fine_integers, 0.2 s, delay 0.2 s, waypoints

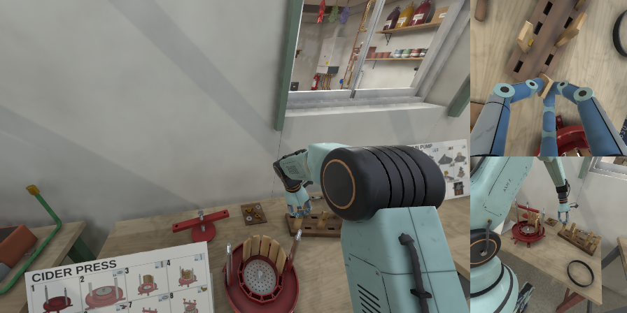R 489 -170 138, -7 -38 -92, -98 20 -1, 4, tips 0 -16 146, 4 5 145, -7 5 144. Base. Camera 66 193 693, 85 -16 -50, -18 -98 0
48865,-17015,13816,17721,-21859,3737,439,0,-1583,14583,442,482,14510,-670,475,14386,0,0,0

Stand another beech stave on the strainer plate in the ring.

48430,-13882,18816,15774,-23672,3345,0,0,-52,13809,-1186,-707,13248,794,-490,13343,-12,71,0
